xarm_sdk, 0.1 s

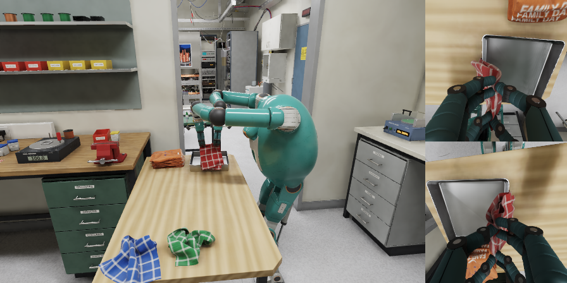R 356 -61 174, 11 0 -99, 0 100 0, 0, tips 0 -5 142, 12 7 144, -12 6 144. L 442 -68 172, -11 0 -99, -1 -100 1, 0, tips 0 7 142, 12 -8 144, -12 -8 145. Base. Camera 421 1360 668, -3 -95 -32, -100 4 -2
right.set_servo_cartesian([355.8, -61.3, 174.3, 179.9, 6.4, 179.8])
right.set_gripper_position(0)
right.move_thumb(0.0, -5.5, 141.5)
right.move_index(11.5, 6.9, 144.2)
right.move_middle(-11.5, 5.7, 144.1)
left.set_servo_cartesian([441.5, -68.2, 171.6, 179.7, 6.6, -0.4])
left.set_gripper_position(0)
left.move_thumb(0.0, 7.2, 142.1)
left.move_index(11.5, -8.2, 143.7)
left.move_middle(-11.5, -8.1, 144.6)
base.move(0.0, 0.0, 0.0)

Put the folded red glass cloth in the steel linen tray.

right.set_servo_cartesian([355.8, -80.3, 161.3, 179.9, 6.4, 179.7])
right.move_thumb(0.0, 15.8, 128.2)
right.move_index(11.5, -10.8, 134.8)
right.move_middle(-11.5, -12.1, 134.5)
left.set_servo_cartesian([441.5, -86.2, 158.6, 179.6, 6.4, -0.4])
left.move_thumb(0.0, -15.6, 128.0)
left.move_index(11.5, 9.4, 134.8)
left.move_middle(-11.5, 11.8, 134.4)
base.move(0.0, 0.2, 0.0)
